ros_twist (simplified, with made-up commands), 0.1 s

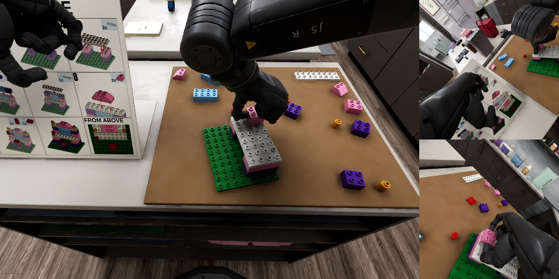R 473 -81 65, 3 2 -100, 24 -97 -1, 16, tips 18 26 106, 20 68 108, 6 45 64, -10 43 57, -22 41 52. L 408 223 222, 1 0 -100, -94 34 -1, 21, tips 16 -22 107, 17 -72 108, 7 -44 74, -10 -41 66, -21 -39 59. Base. Head 2 42. Camera 167 5 388, 60 2 -80, 3 -100 0

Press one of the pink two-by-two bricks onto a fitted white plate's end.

right_twist: {linear: {x: 0.000, y: 0.000, z: -0.004}, angular: {x: 0.00, y: 0.00, z: 0.00}}
right_gripper: {position: 0.001}
right_thumb: {thumb_x: 0.000, thumb_y: 0.000, thumb_z: 0.000}
right_index: {index_x: 0.000, index_y: 0.000, index_z: 0.000}
right_middle: {middle_x: 0.000, middle_y: 0.000, middle_z: 0.000}
right_ring: {ring_x: 0.000, ring_y: 0.000, ring_z: 0.000}
right_little: {little_x: 0.000, little_y: 0.000, little_z: 0.000}
left_twist: {linear: {x: 0.000, y: 0.000, z: 0.000}, angular: {x: 0.00, y: 0.00, z: 0.00}}
left_gripper: {position: 0.021}
left_thumb: {thumb_x: 0.000, thumb_y: 0.000, thumb_z: 0.000}
left_index: {index_x: 0.000, index_y: 0.000, index_z: 0.000}
left_middle: {middle_x: 0.000, middle_y: 0.000, middle_z: 0.000}
left_ring: {ring_x: 0.000, ring_y: 0.000, ring_z: 0.000}
left_little: {little_x: 0.000, little_y: 0.000, little_z: 0.000}
cmd_vel: {linear: {x: 0.000, y: 0.000}, angular: {z: 0.00}}
head: {pan: 0.00, tilt: 0.00}
